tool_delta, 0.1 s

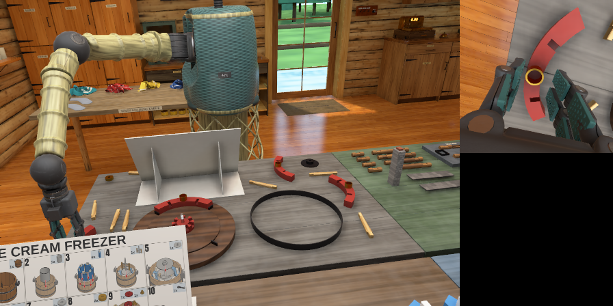R -519 630 789, 0 100 0, 99 0 12, 44. Base. Camera 696, -2 43 90, 100 5 0

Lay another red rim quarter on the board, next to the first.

R500499506 B500500500
